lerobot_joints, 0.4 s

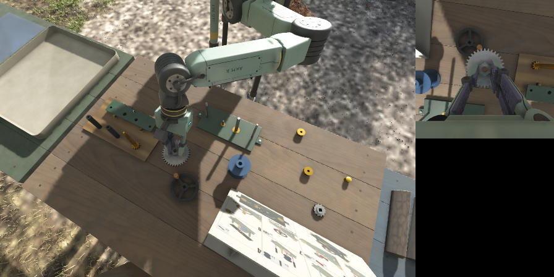R joints -45 105 82 98 89 83 -51, 812 -56 945, 33 -2 -94, -6 -100 0, 24. Torso joints 618. Base. Camera 989 116 1496, -39 -14 -91, -29 96 -2
{"j1.pos": -45.2, "j2.pos": 104.9, "j3.pos": 82.2, "j4.pos": 97.8, "j5.pos": 88.9, "j6.pos": 83.2, "j7.pos": -51.1, "grip.pos": 20, "t1.pos": 618.2, "forward.pos": 0.0, "left.pos": 0.0, "turn_left.pos": 0.0}

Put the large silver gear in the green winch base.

{"j1.pos": -63.4, "j2.pos": 104.7, "j3.pos": 73.7, "j4.pos": 113.2, "j5.pos": 83.6, "j6.pos": 85.3, "j7.pos": -46.1, "grip.pos": 0, "t1.pos": 617.4, "forward.pos": -0.1, "left.pos": 0.0, "turn_left.pos": 0.0}
